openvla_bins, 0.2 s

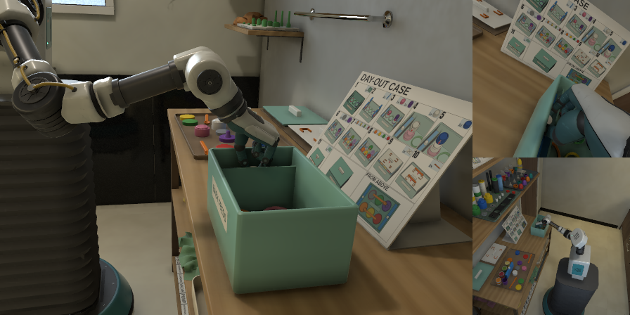R 36 20 846, -7 88 47, 98 -2 18, 5, tips 15 33 125, 15 60 126, 6 45 63, -10 42 56, -22 42 51. Base. Camera 1186, 4 -94 -34

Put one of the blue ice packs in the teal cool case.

128 128 128 128 128 128 23 127 122 129 128 134 129 128 128 128 128 128 128 128 128 128 128 128 128
